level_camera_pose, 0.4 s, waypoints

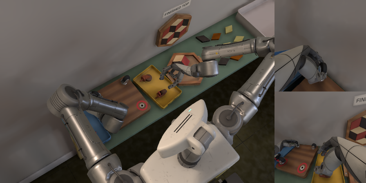R 222 1284 782, -56 74 -38, -58 -3 82, 45, tips 13 20 135, 25 81 136, 7 82 136, -11 43 71. L -141 1371 740, 1 50 87, 100 7 -5, 31, tips 15 -27 134, 26 -75 136, 7 -73 135, -11 -46 60. Camera 1446, 5 87 49, 100 -6 0
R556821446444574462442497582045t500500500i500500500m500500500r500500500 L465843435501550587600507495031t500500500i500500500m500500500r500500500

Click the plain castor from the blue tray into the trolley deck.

R556821446444574462442498582045 L465847435501550587600507495016t504461484i497524492m500518493
